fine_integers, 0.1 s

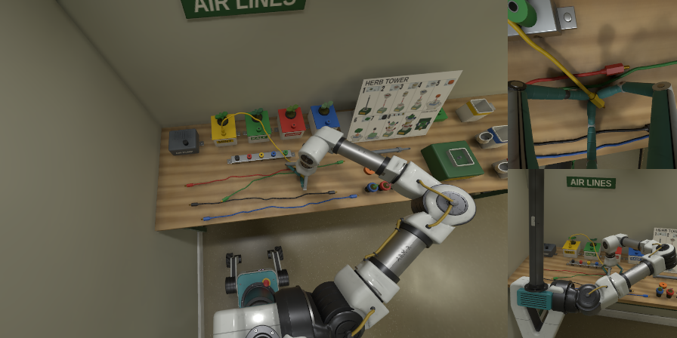R 571 -269 -18, 0 -9 -100, -60 -80 7, 12, tips 0 -11 166, 13 8 167, -10 4 165. Base. Camera 315 -14 848, 36 -4 -93, -12 -99 0
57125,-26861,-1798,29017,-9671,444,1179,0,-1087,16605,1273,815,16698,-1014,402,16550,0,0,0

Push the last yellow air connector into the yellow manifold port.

57153,-26788,-680,29028,-9678,501,0,0,-621,16390,380,217,16281,-413,252,16313,1,15,0
